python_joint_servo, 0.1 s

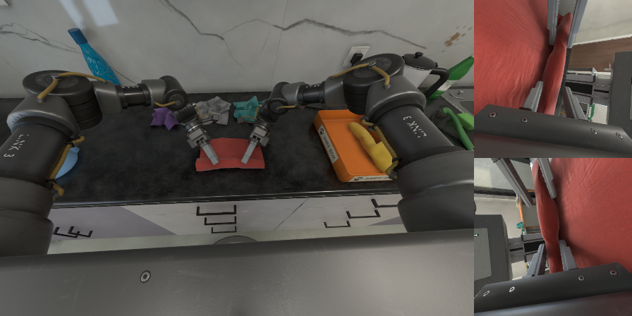R joints 91 14 -124 77 -35 71 99, 438 -49 29, -75 50 -43, 50 -1 -87, 26. L joints 88 18 -109 79 -58 59 83, 441 58 35, -68 -49 -54, -62 0 78, 40. Torso joints 686. Base. Head -3 56. Camera 121 -4 519, 56 -3 -83, -5 -100 0
right.servo_j([1.588, 0.253, -2.160, 1.336, -0.611, 1.241, 1.729])
right.gripper.move(0.026)
left.servo_j([1.542, 0.317, -1.904, 1.380, -1.016, 1.022, 1.448])
left.gripper.move(0.040)
torso.move(0.686)
base.move(0.000, 0.000, 0.000)
head.move(-0.054, 0.979)

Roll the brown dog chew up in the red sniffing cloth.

right.servo_j([1.588, 0.253, -2.160, 1.335, -0.611, 1.241, 1.728])
right.gripper.move(0.022)
left.servo_j([1.553, 0.375, -1.849, 1.498, -0.988, 0.868, 1.473])
